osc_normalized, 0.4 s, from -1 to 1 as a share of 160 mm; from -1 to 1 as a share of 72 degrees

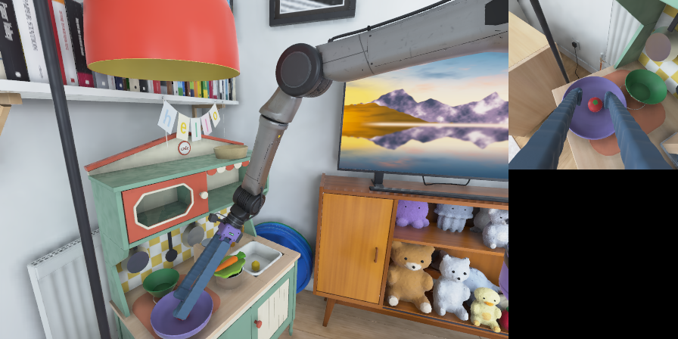R 614 -697 588, 60 -4 -80, -16 -98 -8, 66. Camera 698 12 1209, -44 -87 -24, -89 45 -1

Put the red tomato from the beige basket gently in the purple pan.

[-0.185, 0.195, 0.458, 0.001, 0.000, -0.002, 0.07]
